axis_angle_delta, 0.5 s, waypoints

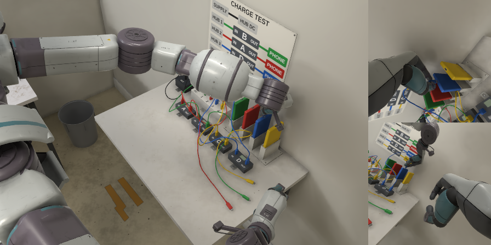R 605 -442 952, 56 15 -82, 79 20 58, 10, tips 24 37 133, 26 80 135, 9 54 93. L 848 -166 1003, 2 53 -85, -99 10 4, 0, tips 26 -45 153, 24 -72 155, 9 -54 83. Base. Camera 73 -696 1882, 41 55 -73, 80 -60 0

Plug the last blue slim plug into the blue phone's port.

right position: 0.1 0.0 0.0; gripper: 1.0; thumb: 0.0 0.0 0.0; index: -0.1 0.0 0.0; middle: 0.0 0.0 0.0
left position: -0.1 -0.1 -0.7; rotation: -0.19 0.15 0.97 2.1; gripper: 0.0; thumb: 0.3 -1.5 -0.5; index: 0.3 1.8 -0.7; middle: 0.0 0.0 0.0
base: 0.0 0.0 0.0
